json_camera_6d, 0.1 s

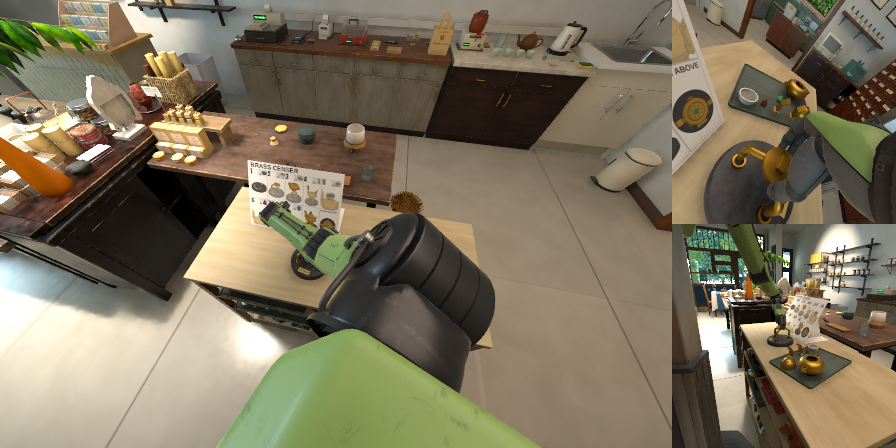R -104 101 879, 0 61 79, 95 24 -18, 48, tips 16 13 124, 24 77 125, 6 76 125, -10 42 56. Base. Head -58 54. Camera 873, 0 -59 -81
{"arm": {"position": [-0.104, 0.101, 0.879], "rotation": [0.298, -0.755, 0.584, 0.954, 0.238, -0.180], "gripper": 0.048, "thumb": [0.016, 0.013, 0.124], "index": [0.024, 0.077, 0.125], "middle": [0.006, 0.076, 0.125], "ring": [-0.010, 0.042, 0.056]}, "base": [0.000, 0.000, 0.000], "head": [-1.012, 0.942]}

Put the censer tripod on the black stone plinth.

{"arm": {"position": [-0.105, 0.101, 0.880], "rotation": [0.298, -0.755, 0.584, 0.955, 0.239, -0.178], "gripper": 0.034, "thumb": [0.017, 0.043, 0.118], "index": [0.022, 0.062, 0.123], "middle": [0.006, 0.062, 0.121], "ring": [-0.010, 0.043, 0.056]}, "base": [0.000, 0.000, 0.000], "head": [-1.009, 0.942]}
